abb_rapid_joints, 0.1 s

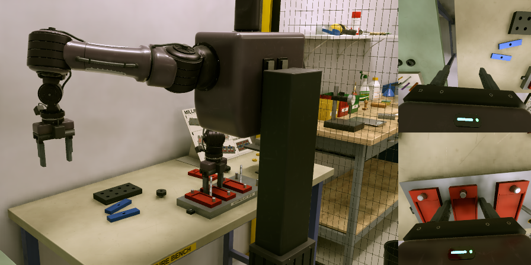R joints 70 43 -114 107 -57 -24 145, 345 -171 893, 0 0 -100, 8 -100 0, 72. L joints 112 67 -121 97 -78 7 118, 464 393 1103, 0 0 -100, -1 -100 0, 72. Torso joints 904. Base. Camera -705 873 1500, 71 -66 -25, -67 -74 1
T_ROB_R: MoveAbsJ [70.3,43.4,-113.6,107.2,-57.4,-24.3,145.2], vmax, fine, tool0;
T_ROB_R: g_MoveTo 71.7;
T_ROB_L: MoveAbsJ [111.8,67.0,-121.3,97.2,-77.8,7.0,118.3], vmax, fine, tool0;
T_ROB_L: g_MoveTo 71.7;
Set_torso [904.3];
Set_base [0.0,0.0,0.0];

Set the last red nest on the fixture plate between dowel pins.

T_ROB_R: MoveAbsJ [70.6,43.6,-113.4,107.6,-57.7,-24.2,145.4], vmax, fine, tool0;
Set_base [-0.1,0.1,0.0];
